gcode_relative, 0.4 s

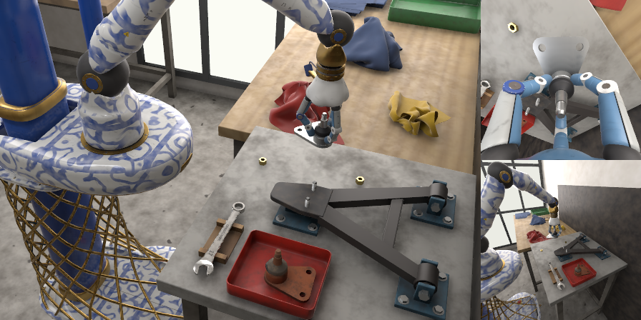R 530 142 126, 1 1 -100, 98 22 1, 34, tips 0 -24 146, 22 13 146, -21 13 146. Base. Camera 692 -812 801, -28 73 -62, 93 36 0

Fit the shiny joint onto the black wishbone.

G91 G1 X-12.4 Y-24.3 Z-0.4 A-0.1 B-0.1 C-23.0 S18.9
